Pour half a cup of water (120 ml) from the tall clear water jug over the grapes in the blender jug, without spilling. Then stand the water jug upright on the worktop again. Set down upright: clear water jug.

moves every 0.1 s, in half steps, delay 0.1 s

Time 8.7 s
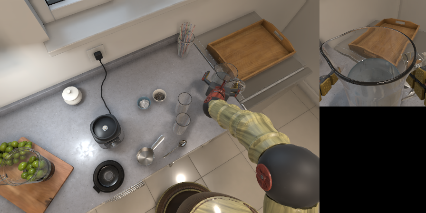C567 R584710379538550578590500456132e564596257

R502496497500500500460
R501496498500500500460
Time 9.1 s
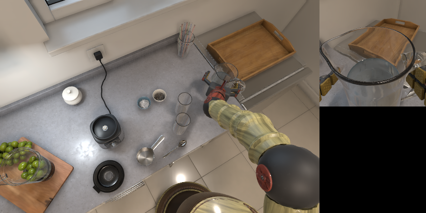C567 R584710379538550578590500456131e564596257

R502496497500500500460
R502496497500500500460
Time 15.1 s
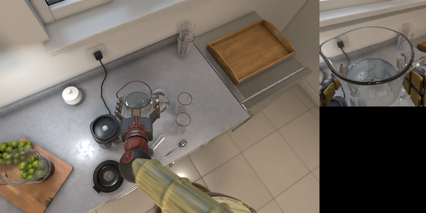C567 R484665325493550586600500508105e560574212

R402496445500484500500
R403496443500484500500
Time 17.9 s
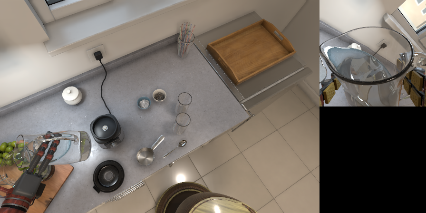C567 R411673288503538593564428527105e501594213

hold
hold
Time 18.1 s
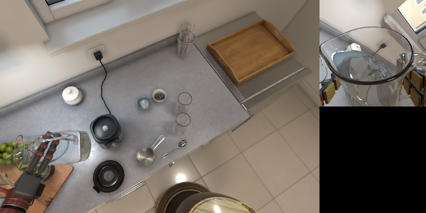C567 R411673288504537593563427527105e501595213

hold
R505488499501500494500
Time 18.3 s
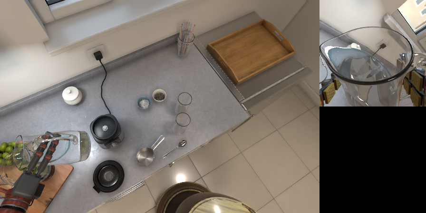C567 R411673288504537593563427527105e500595213

hold
hold
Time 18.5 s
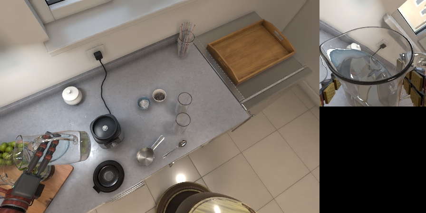C567 R411673288504537593563427527105e500595213

hold
hold
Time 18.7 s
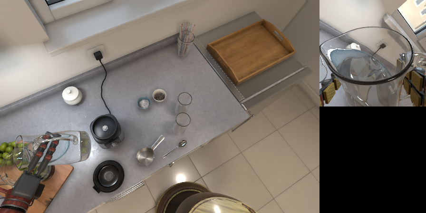C567 R411673288504537593563427527105e500595213

R504488500
hold
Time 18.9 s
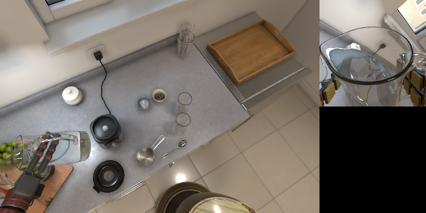C567 R411673288504537593563427527105e500595213

hold
hold
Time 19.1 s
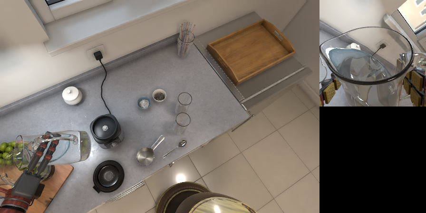C567 R411673288504537593563427527105e501595213

hold
hold
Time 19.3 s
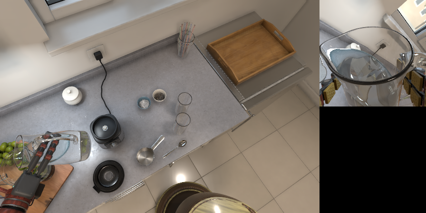C567 R411673288504537593563427527105e501595213

R503490499501500494500
R501490498501500491500
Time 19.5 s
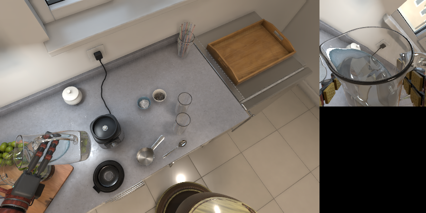C567 R411673288504537593563427527105e501595213

R501492498502500489500
R501492498504500489500
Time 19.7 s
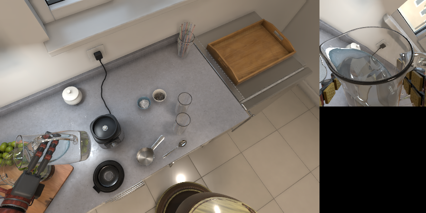C567 R411673288504537593562426527105e500595213

R499494497504500489500
R499494497503500488500
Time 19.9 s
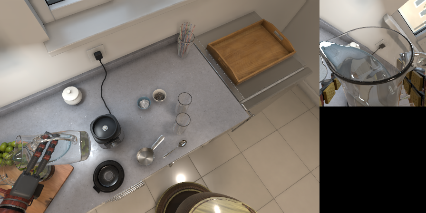C567 R411673288505536593560424526105e499596213

R499494497504500486500
R499494497504500486500
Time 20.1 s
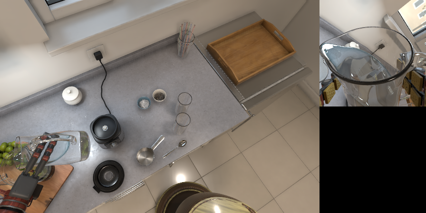C567 R410674288506535593558422525105e498597213

R499494497504500486500
R499492497505498487500
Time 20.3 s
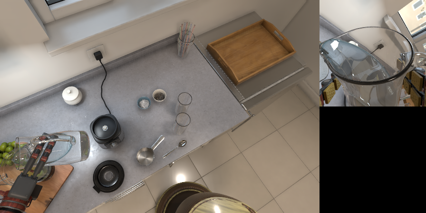C567 R410674287508534594555420524105e496598213

R501488498505498487500
R503486499503500488500
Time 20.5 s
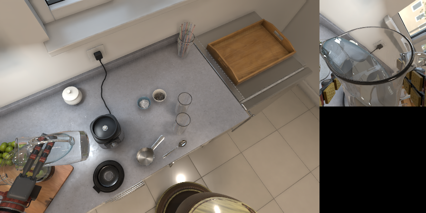C567 R409675287508532594552418523105e495599213

hold
R503488499502500492500
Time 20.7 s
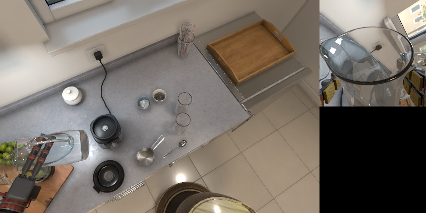C567 R409674287509531595550416522105e494600213

hold
R503490499502500492500
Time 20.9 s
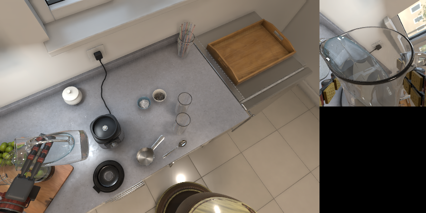C567 R409674287510530595550416522105e494600213

R504490500
R504488500
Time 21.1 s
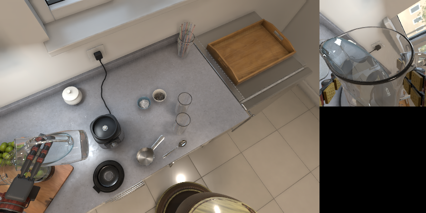C567 R409674287510530595549416522105e494600213

hold
R505488499500500493500
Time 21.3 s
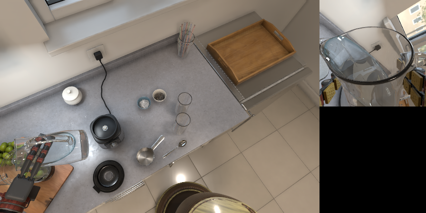C567 R409674287510530595549415521105e494600213

hold
R503488499502500492500
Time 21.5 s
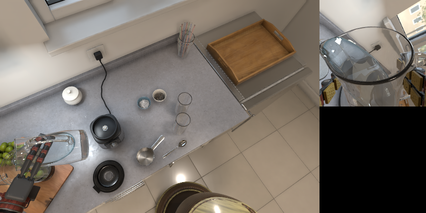C567 R409674287510530595549415522105e494600213

hold
hold
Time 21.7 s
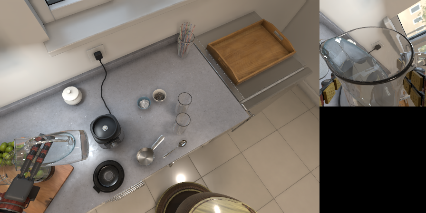C567 R409673287510530595548415522105e494600213

hold
hold
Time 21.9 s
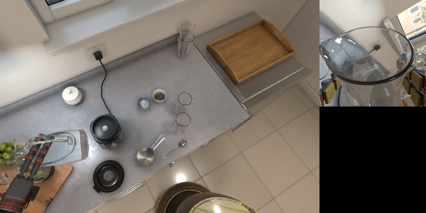C567 R409674287510529595548415521105e494600213

hold
hold
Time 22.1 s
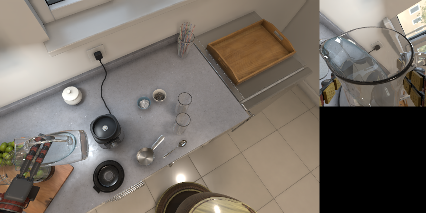C567 R409673287510530595548415521105e494600213

R503488499502500492500
hold
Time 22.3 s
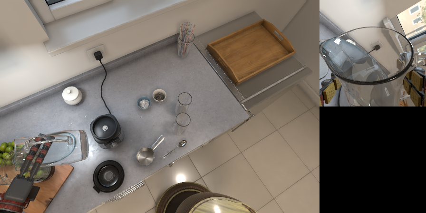C567 R409673287510529595548415521105e493600213

hold
hold
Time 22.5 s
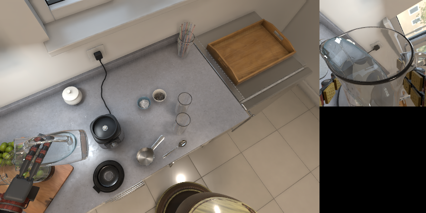C567 R409673287511529595547414521105e493600213

hold
hold
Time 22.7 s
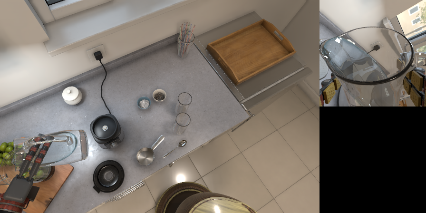C567 R409673287511529595547414521105e493600213

hold
hold
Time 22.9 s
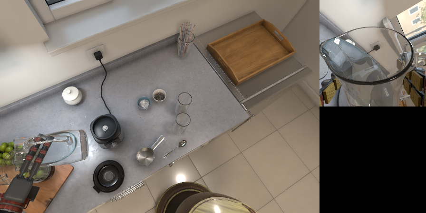C567 R409673287511529595547414521105e493600213

hold
R504490500
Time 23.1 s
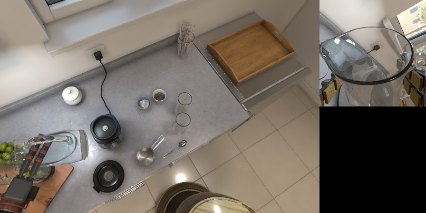C567 R409673287511529595547414521105e493600213

R504492500500500496500
R504494500498500499500
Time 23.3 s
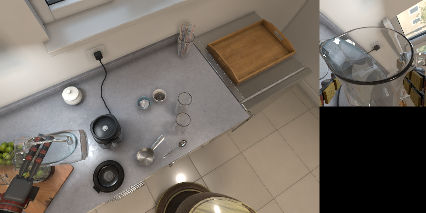C567 R409673287511529595547414521105e493600213

R504496500498500499500
R506496501500500500500
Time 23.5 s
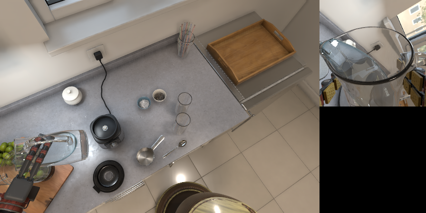C567 R409674287510530595549415522105e494600213

R504496500500500500500
R504496500499500502500
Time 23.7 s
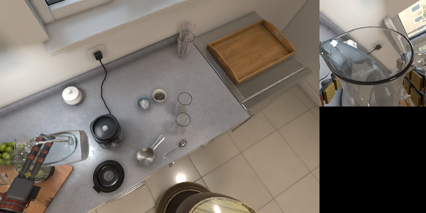C567 R409675287509531595551417522105e494600213

R504494500497500501500
R504494500499500497500
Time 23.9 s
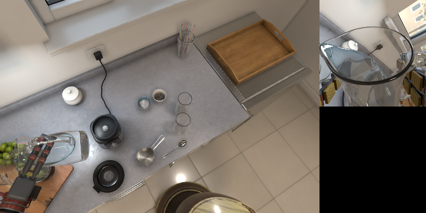C567 R409675287508532594553418523105e495599213

R504492500500500496500
R503492499500500496500
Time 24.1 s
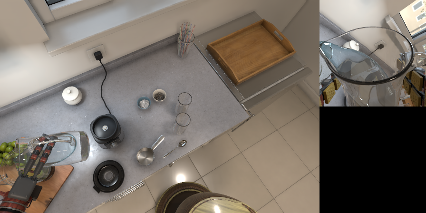C567 R409676287508533594554419524105e495599213

hold
R503488499500500496500
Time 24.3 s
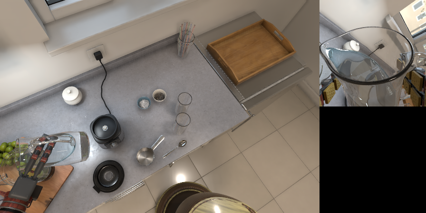C567 R409676287508533594554420524105e495599213

hold
hold
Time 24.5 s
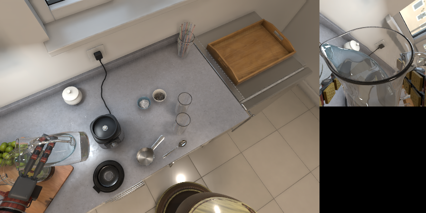C567 R409676287508534594555420524105e495599213

R504490500
hold
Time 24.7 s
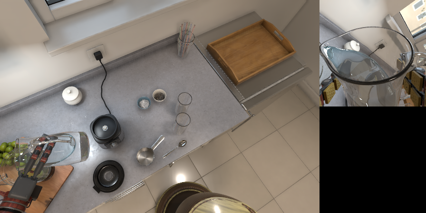C567 R409676287508534594555420524105e495599213

R506490501
R507490504
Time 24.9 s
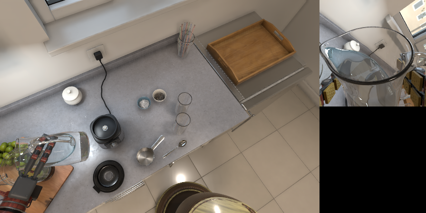C567 R409676287508534594555420524105e495599213

hold
R503490502
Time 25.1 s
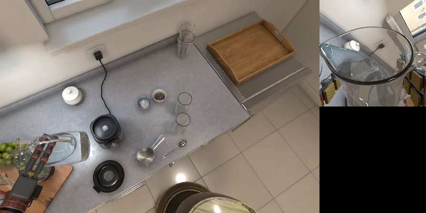C567 R409676288508534594555420524105e495599213

hold
hold
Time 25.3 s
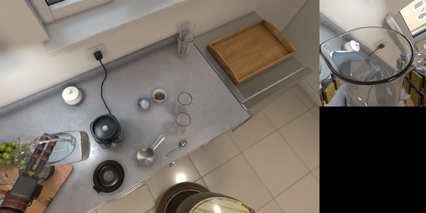C567 R409676288508534594555420524105e495599213

R507490500501500498500
R511492502499500502500
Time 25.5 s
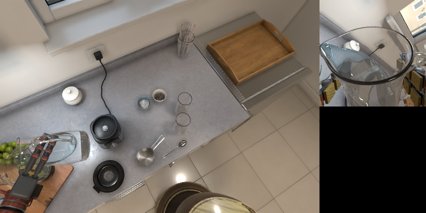C567 R409676288508534594555420524105e495599213

R515494502497500505500
R520494502495500509500
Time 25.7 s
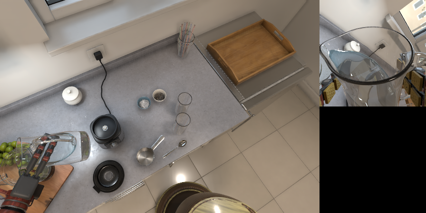C567 R410676288506535594558423525105e497597214

R524494502495500513500
R527490505493502517500
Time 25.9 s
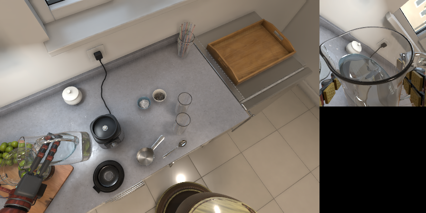C567 R411677288504537593562426527105e499596214

R527486505492502521500
R526480506490500524500
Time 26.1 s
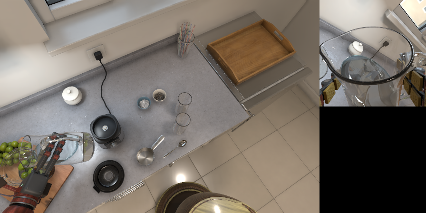C567 R414677289501540592568433529105e503594214

R526478506490500524500
R526474506490502522500
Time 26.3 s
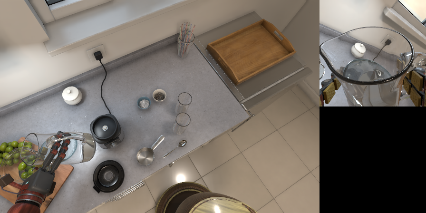C567 R416677290495543590576443532105e509590214

R523474504490502522500
R520474505490502524500
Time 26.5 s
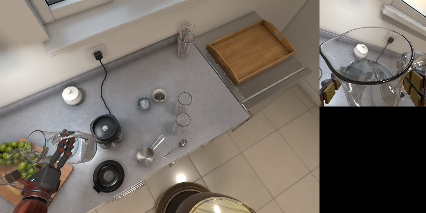C567 R419675291491546588581453534105e514587215

R520478505492500525500
R519476504490500524500
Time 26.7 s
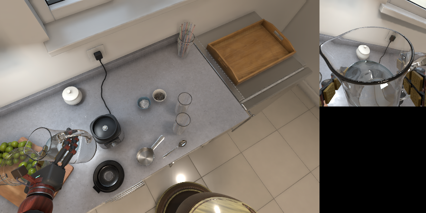C567 R421673292484549586587467536105e522583215

R518476501490502524500
R520474502490502524500
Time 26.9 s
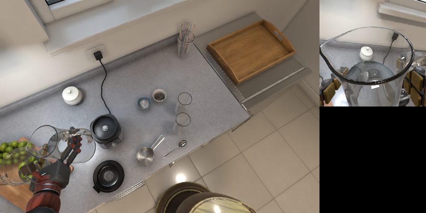C567 R422672292479550584590475537105e525582215

R535474511491504523500
R555472525492508521500
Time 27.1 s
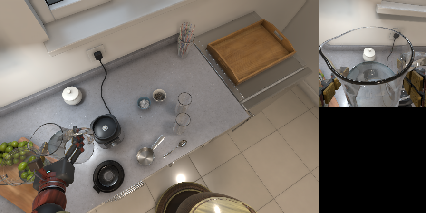C567 R424671292474550582592487537105e530580215

R580472538496510511500
R596476547499514502500
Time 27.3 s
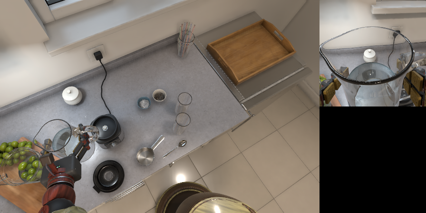C567 R429669295471550581594496535105e536579215

R601480550499516497500
R597484548501516498500
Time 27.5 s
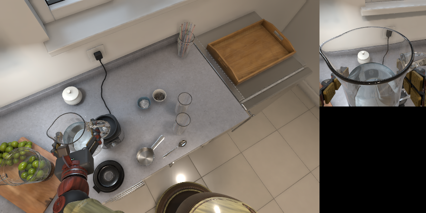C567 R439667301474550582595498531105e542577214

R597484548501516498500
R599484549501516498500
